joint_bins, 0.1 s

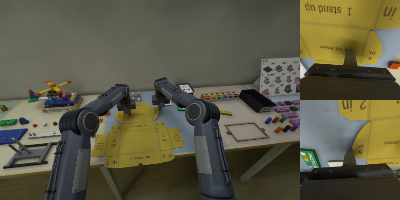R joints -5 61 10 43 -35 72 18, 691 -153 32, 18 -4 -98, 0 100 -4, 0. L joints -14 64 2 44 -20 66 19, 682 60 16, 18 -9 -98, 1 100 -9, 0. Torso joints 347. Base. Camera 57 -11 613, 78 -9 -62, -11 -99 0

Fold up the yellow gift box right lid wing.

126 128 128 126 128 131 129 0 128 128 128 128 128 128 128 0 128 128 128 128
